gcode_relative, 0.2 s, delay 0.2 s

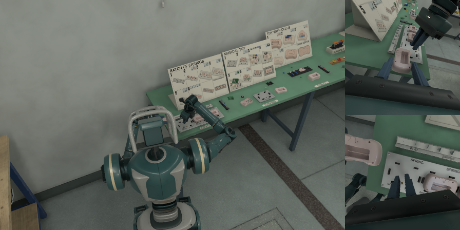R 509 -245 865, 19 17 -97, 64 -77 -2, 14. L 521 -105 897, 22 -86 -47, -97 -25 0, 49. Base. Camera -866 30 2242, 72 -10 -68, -19 -98 -6

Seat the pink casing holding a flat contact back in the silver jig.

T1 G91 G1 X-7.8 Y-1.4 Z-1.9 A-2.5 B4.0 C-6.2 S14.0
T2 G91 G1 X0.0 Y0.0 Z0.0 A0.0 B0.0 C0.0 S43.4
